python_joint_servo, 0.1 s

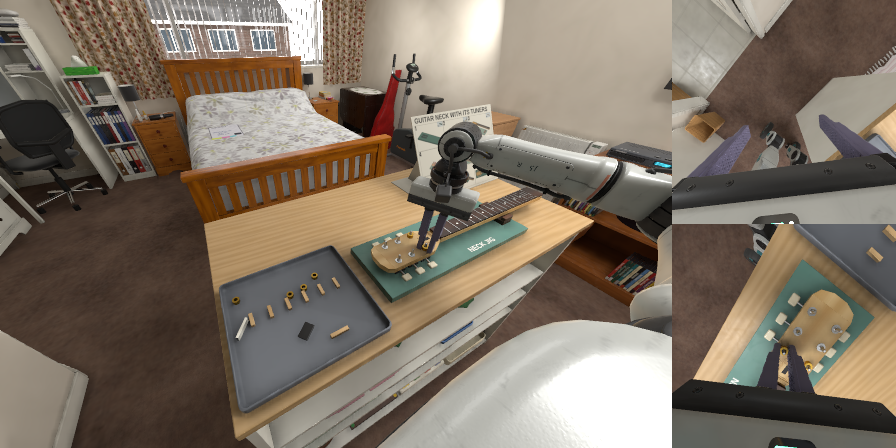R joints 57 85 -54 106 -92 94 -92, 380 -467 64, 0 0 -100, 93 37 0, 14. L joints 121 59 -103 99 -72 101 -92, 439 322 202, 0 0 -100, 74 -68 0, 128. Torso joints 369. Base. Camera 142 -46 470, 66 -42 -62, -54 -84 0
right.servo_j([0.999, 1.488, -0.936, 1.847, -1.598, 1.645, -1.603])
right.gripper.move(0.014)
left.servo_j([2.110, 1.030, -1.806, 1.734, -1.259, 1.757, -1.611])
left.gripper.move(0.128)
torso.move(0.369)
base.move(0.000, 0.000, 0.000)

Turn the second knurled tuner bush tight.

right.servo_j([0.988, 1.487, -0.924, 1.847, -1.599, 1.646, -1.672])
right.gripper.move(0.000)
